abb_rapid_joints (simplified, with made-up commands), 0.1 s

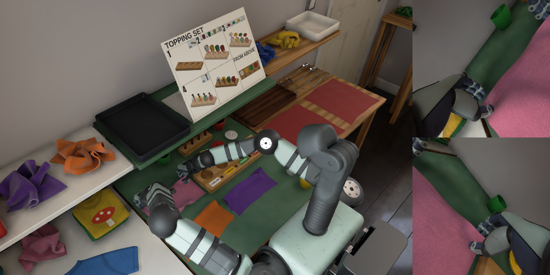R joints 112 -8 42 65 42 -3 -9, 642 -2 22, 0 0 -100, 100 -1 0, 20, tips 12 23 105, 18 56 105, 3 56 105, -11 56 102. L joints 119 22 33 83 30 2 -26, 639 202 22, -1 0 -100, -100 1 1, 23, tips 12 -22 104, 18 -57 105, 3 -57 105, -11 -58 102. Torso joints 609. Base. Camera -126 573 1165, 54 -49 -69, -68 -73 -1
T_ROB_R: MoveAbsJ [111.7,-7.7,41.9,64.6,42.4,-3.5,-8.9], v10, fine, tool0;
T_ROB_R: g_MoveTo 20.3;
T_ROB_R: Set_thumb [12.3,22.9,104.7];
T_ROB_R: Set_index [18.0,55.9,105.1];
T_ROB_R: Set_middle [3.1,55.7,105.2];
T_ROB_R: Set_ring [-10.9,56.4,102.2];
T_ROB_L: MoveAbsJ [118.6,21.6,33.4,83.3,29.7,1.8,-25.9], v10, fine, tool0;
T_ROB_L: g_MoveTo 23.1;
T_ROB_L: Set_thumb [12.1,-21.6,104.3];
T_ROB_L: Set_index [17.6,-57.2,105.0];
T_ROB_L: Set_middle [3.4,-57.4,105.1];
T_ROB_L: Set_ring [-10.8,-57.9,102.3];
Set_torso [608.6];
Set_base [0.0,0.0,0.0];

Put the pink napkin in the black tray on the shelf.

T_ROB_R: MoveAbsJ [112.1,-7.7,42.0,64.7,42.6,-3.8,-8.9], v30, fine, tool0;
T_ROB_R: g_MoveTo 25.5;
T_ROB_R: Set_thumb [12.4,21.3,104.7];
T_ROB_R: Set_index [18.0,57.4,105.1];
T_ROB_R: Set_middle [3.1,57.3,105.2];
T_ROB_R: Set_ring [-10.9,58.0,102.2];
T_ROB_L: MoveAbsJ [119.1,21.7,33.4,83.5,30.0,1.5,-25.8], v20, fine, tool0;
T_ROB_L: g_MoveTo 29.1;
T_ROB_L: Set_thumb [12.6,-18.3,104.3];
T_ROB_L: Set_index [17.6,-59.5,105.0];
T_ROB_L: Set_middle [3.4,-59.1,105.1];
T_ROB_L: Set_ring [-10.8,-60.2,102.3];
